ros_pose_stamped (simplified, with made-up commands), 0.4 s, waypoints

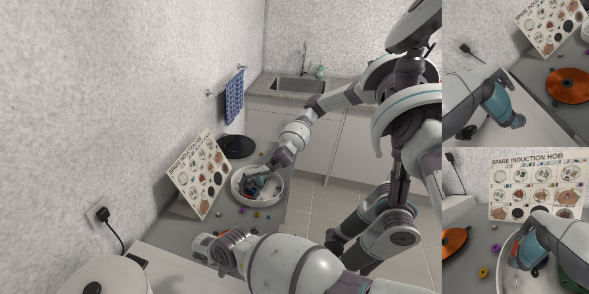R 522 43 830, 6 57 -82, 100 -4 5, 27, tips 21 25 153, 22 90 155, 9 55 79. L 522 500 955, 1 0 -100, -95 31 -1, 50, tips 21 -10 153, 21 -106 155, 8 -54 93. Base. Camera 301 879 1702, 33 -76 -56, -93 -37 -4
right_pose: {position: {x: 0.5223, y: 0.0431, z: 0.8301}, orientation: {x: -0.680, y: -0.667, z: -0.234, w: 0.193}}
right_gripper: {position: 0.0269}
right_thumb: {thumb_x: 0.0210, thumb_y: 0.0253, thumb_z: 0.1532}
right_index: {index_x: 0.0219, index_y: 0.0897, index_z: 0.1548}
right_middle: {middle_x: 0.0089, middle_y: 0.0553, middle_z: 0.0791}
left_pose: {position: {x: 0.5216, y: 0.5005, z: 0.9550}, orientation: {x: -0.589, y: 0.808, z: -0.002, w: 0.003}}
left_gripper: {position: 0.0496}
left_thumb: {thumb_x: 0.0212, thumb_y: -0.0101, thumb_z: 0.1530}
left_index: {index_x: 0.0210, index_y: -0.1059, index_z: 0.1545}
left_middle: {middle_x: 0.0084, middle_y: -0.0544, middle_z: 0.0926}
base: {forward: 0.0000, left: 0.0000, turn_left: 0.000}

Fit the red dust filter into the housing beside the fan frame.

right_pose: {position: {x: 0.5244, y: 0.0433, z: 0.8234}, orientation: {x: -0.685, y: -0.665, z: -0.216, w: 0.204}}
right_gripper: {position: 0.0116}
right_thumb: {thumb_x: 0.0224, thumb_y: 0.0438, thumb_z: 0.1498}
right_index: {index_x: 0.0241, index_y: 0.0717, index_z: 0.1512}
right_middle: {middle_x: 0.0089, middle_y: 0.0553, middle_z: 0.0790}
left_pose: {position: {x: 0.5216, y: 0.5005, z: 0.9548}, orientation: {x: -0.589, y: 0.808, z: -0.002, w: 0.003}}
left_gripper: {position: 0.0494}
left_thumb: {thumb_x: 0.0212, thumb_y: -0.0104, thumb_z: 0.1530}
left_index: {index_x: 0.0210, index_y: -0.1061, index_z: 0.1545}
left_middle: {middle_x: 0.0084, middle_y: -0.0540, middle_z: 0.0918}
